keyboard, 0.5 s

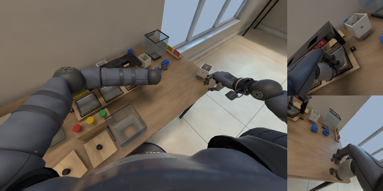R 348 459 343, -8 97 24, -31 -26 91, 16, tips 15 31 124, 24 63 125, 7 62 125, -10 40 66, -22 39 59. L -39 525 425, -14 98 12, 63 18 -76, 0, tips 13 -41 124, 28 -51 124, 6 -54 126, -10 -43 57, -20 -38 54. Base. Camera 1311, 0 85 52, 100 0 0

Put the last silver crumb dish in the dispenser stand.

L> a3 f7 w5
